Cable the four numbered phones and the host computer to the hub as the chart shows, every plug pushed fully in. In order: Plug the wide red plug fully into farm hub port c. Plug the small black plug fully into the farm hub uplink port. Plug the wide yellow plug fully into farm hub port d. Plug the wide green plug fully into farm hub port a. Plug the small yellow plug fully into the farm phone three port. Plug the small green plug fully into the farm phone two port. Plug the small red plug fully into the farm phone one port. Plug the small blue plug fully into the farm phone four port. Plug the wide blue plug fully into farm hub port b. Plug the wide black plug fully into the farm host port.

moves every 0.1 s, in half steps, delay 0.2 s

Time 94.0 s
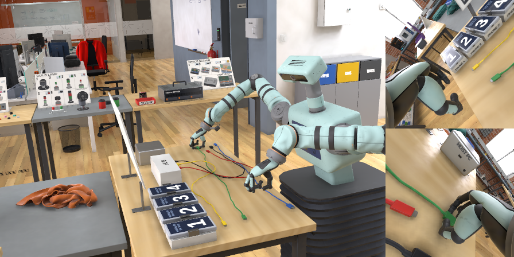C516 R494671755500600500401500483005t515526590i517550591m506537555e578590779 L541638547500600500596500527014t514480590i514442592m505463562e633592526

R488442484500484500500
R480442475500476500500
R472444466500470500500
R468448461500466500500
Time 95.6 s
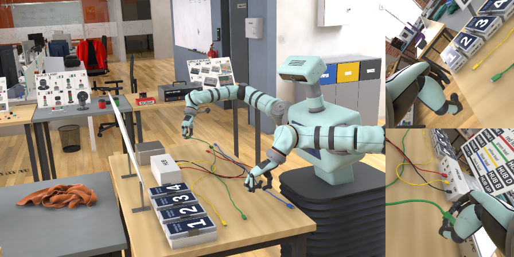C516 R483644718499600500452500412005t515526591i515550592m506538553e557601773 L540638547500600500596500527014t514480590i514442592m505463562e633592526

R514498423500462500500
R519500413500462500500
R522502405499464501500
R524502398499466501500
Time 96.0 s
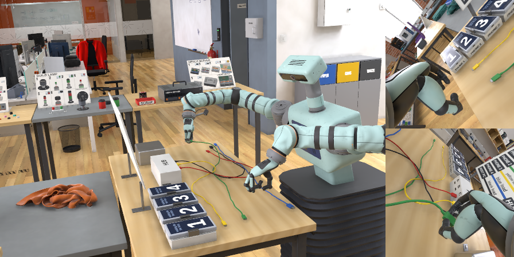C516 R486644701500600500479500402005t515526591i515550592m506538553e547605766 L540638547500600500596500527014t514480590i514442592m505463562e633591526

R526504397500468500500
R527504398500470500500
R527508398497472500500e453514427
R524518398497472500500
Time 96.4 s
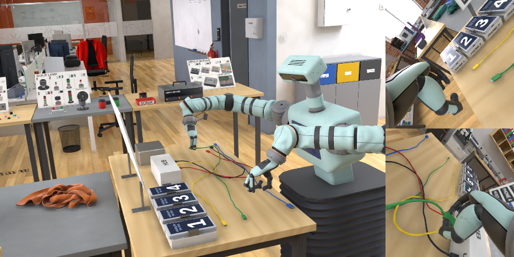C516 R491646679500600501505501400005t515526591i515550592m506538553e536610754 L540638547500600500596500527014t514480590i514442592m505463562e633591526

R518528406499474501500t501517491
R504544432500482500500
R491554460500490500500
R487548482
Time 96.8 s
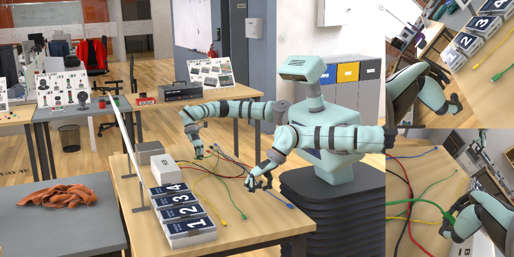C516 R495650656500600500527500404005t515526591i515550592m506538553e527614738 L541638547500600500596500527014t514480590i514442592m505463562e633592527

R486536496
R493518501
hold
hold
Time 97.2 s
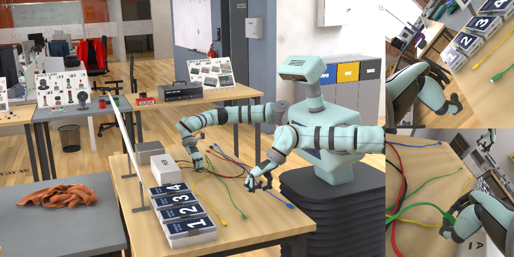C516 R493661650501600500531500405005t515526591i515550592m506538553e525620731 L540638547500600500596500527014t514480590i514442592m505463562e633592526

hold
hold
R501498504
hold
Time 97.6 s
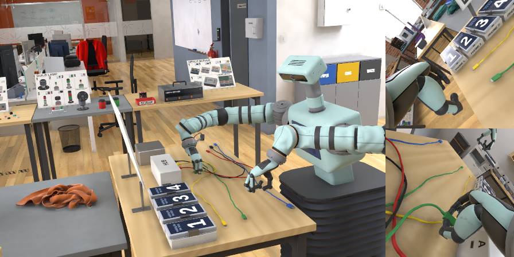C516 R492661650500600500531500405005t515526591i515550592m506538553e525621731 L541638547500600500596500527014t514480590i514442592m505463562e633591526

hold
hold
R493496501
R482498498500502500500
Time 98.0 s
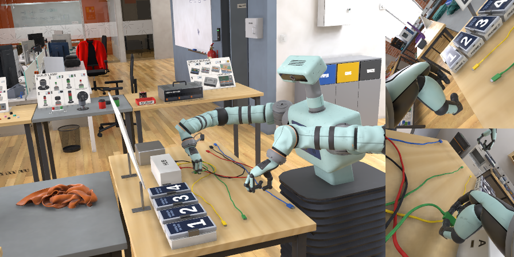C516 R492662651500600500531500405005t515526591i515550592m506538553e525621731 L541638547500600500596500527014t514480590i514442592m505463562e633592526

R473498494
R469498493
R471498491499502501500
R473498494
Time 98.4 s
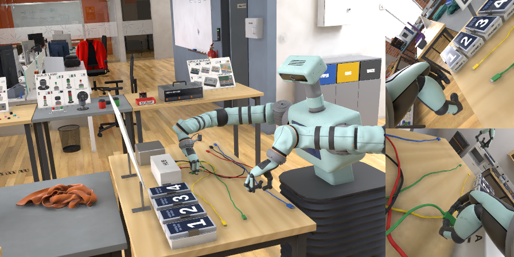C516 R488662650501600500530500405005t514526591i515550592m506538553e524621728 L541638547500600500596500527014t514480590i514442592m505463562e633592527

R482496498
R490496498
R494498500
hold
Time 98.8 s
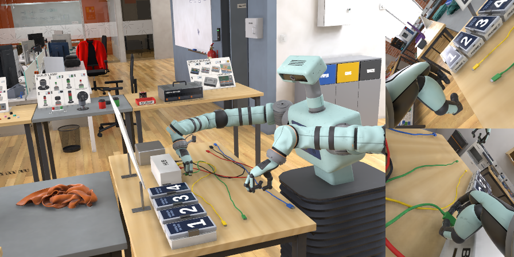C516 R482662648501600500529500404005t514526591i515550592m506538553e523622722 L540638547500600500596500527014t514480590i514442592m505463562e633592526

hold
R503496503
hold
hold
R501498501501502501500
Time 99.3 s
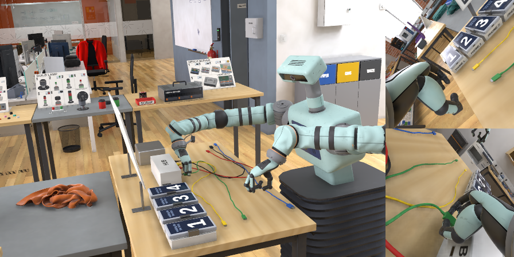C516 R481662648500600500529500404005t514526591i515550592m506538553e523622721 L541638547500600500596500527014t514480590i514442592m505463562e633592526

R500498500
R499496499500502500500
hold
R499498501
R497498500
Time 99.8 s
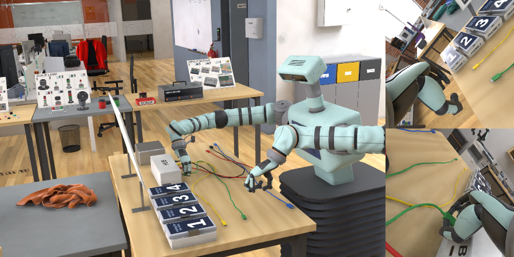C516 R481662647500600500528500404005t514526591i515550592m506538553e523621721 L541638547500600500596500527014t514480590i514442592m505463562e633592526

R497496500i504483488
R496496501
R496498501
R496496501
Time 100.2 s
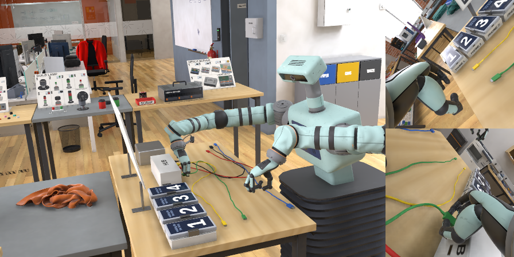C516 R480662647500600500528500404005t514526591i515550592m506538553e523621719 L541638547500600500596500527014t514480590i514442592m505463562e633592526

R494496503
R493498501
hold
hold
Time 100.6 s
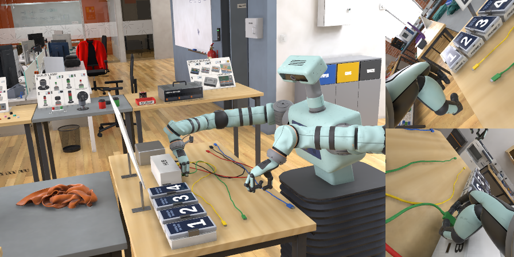C516 R479662647500600500528500404005t515526591i515550592m506538553e523621718 L541638547500600500596500527014t514480590i514442592m505463562e633592526

hold
R496498501t501519490i504482486
R493498501i504481486
Rt501519489
